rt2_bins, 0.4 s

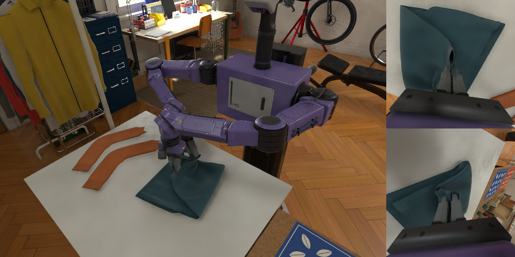R 366 -105 869, 15 62 -77, -27 78 57, 10. L 473 -106 883, 2 8 -100, 26 -96 -7, 8. Base. Camera 904 400 1567, -58 -54 -60, -65 76 -5

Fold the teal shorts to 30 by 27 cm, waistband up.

0 132 106 112 129 126 130 239 133 105 106 133 127 131 238 128 128 128
